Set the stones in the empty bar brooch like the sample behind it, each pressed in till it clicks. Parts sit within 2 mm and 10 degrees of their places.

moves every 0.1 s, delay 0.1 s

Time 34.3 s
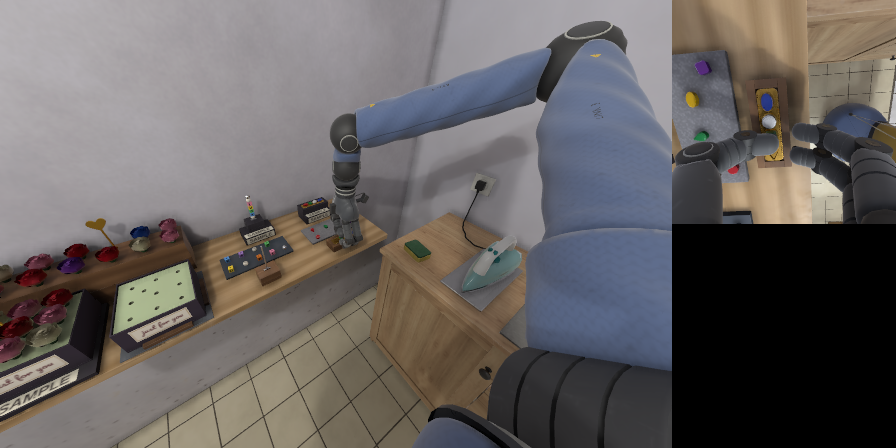C536 R508623399500600501546501411014t500482658i515518661m485518660e608500375

R477479512500469499500t500499500e476484503
R470487516500464499500t500503496e468488508
R468496519500463500500t500504495e464492510
R467500520500462500500e467500512
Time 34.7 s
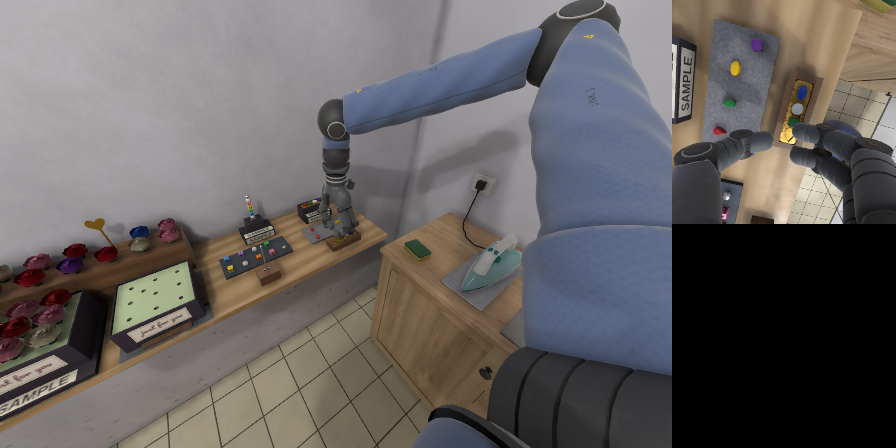C536 R500616404500600500576500436018t500477662i515518661m485518660e598493375

R468500520501462501500e472510514
R469501518501464501500e471509513
R472503516501466500500
R478507511501471500500
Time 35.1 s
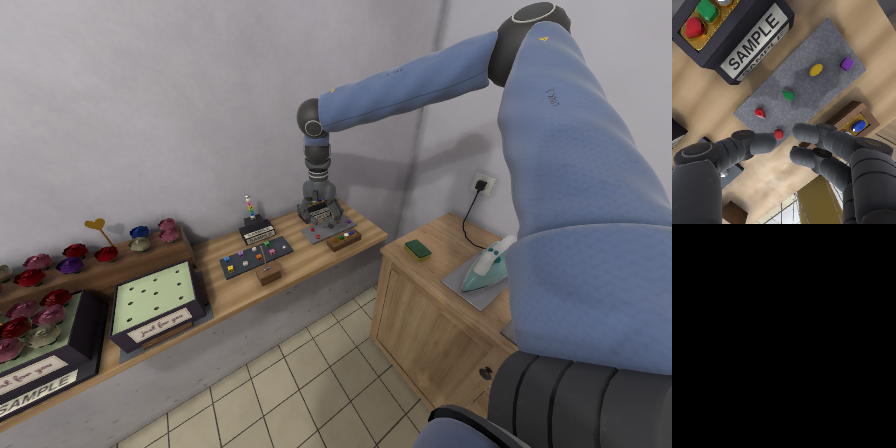C536 R486617412500600500599500485016t500480659i515518661m485518660e584494380

R487511506501477500500
R495507503501487501500
hold
R500499498
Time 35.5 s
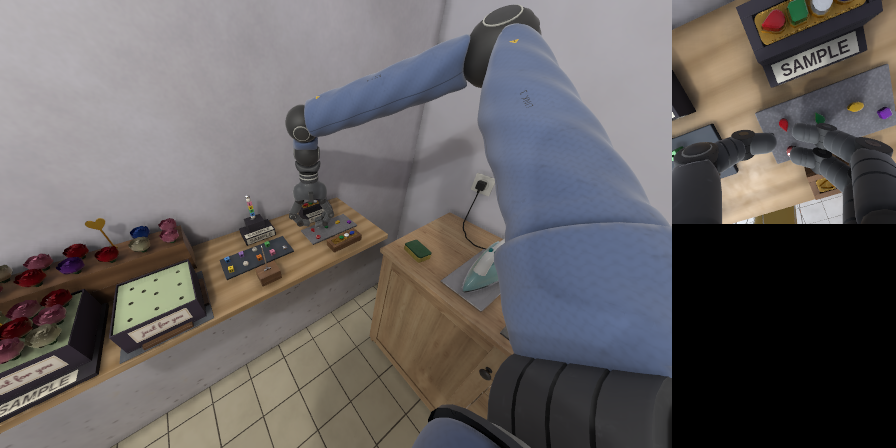C536 R480621416501600500598499519016t500480659i515518661m485518660e576494382

R499499498
hold
hold
R499505499e501513506
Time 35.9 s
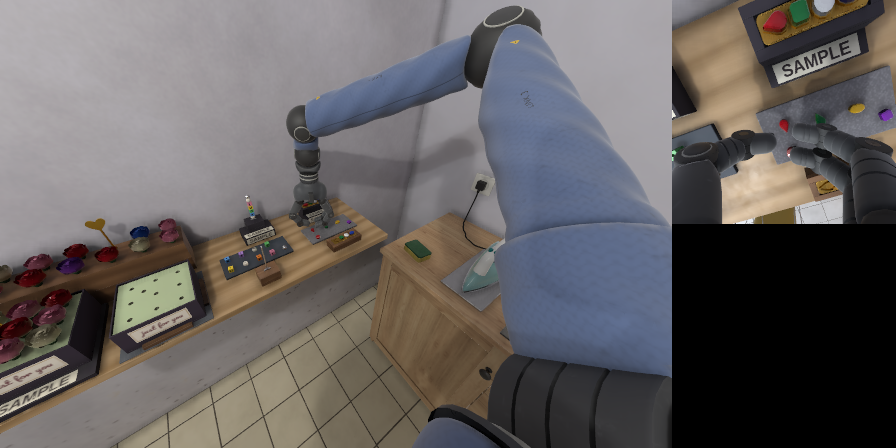C536 R480621416500600500598500519016t500480659i515518661m485518660e576494382

R499511499e503523510
R499513499e502521509
R499510499
R499507499
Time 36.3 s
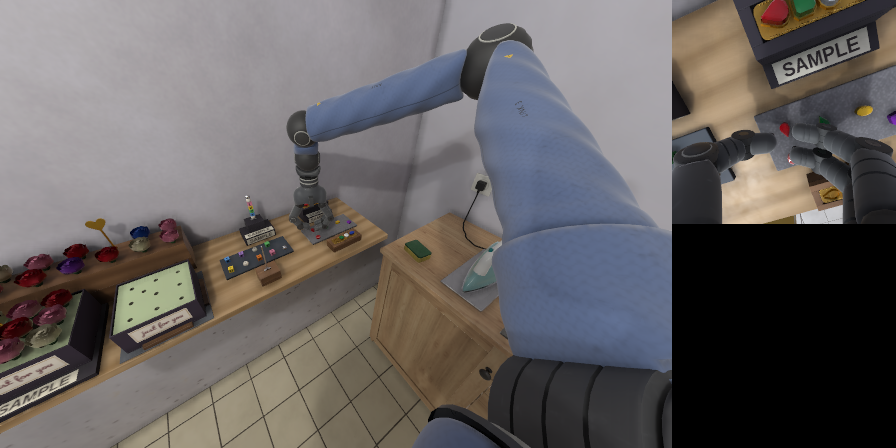C536 R479626416500600500598500519016t500480659i515518661m485518660e577501384

R500506499
R500503499
hold
R499499498
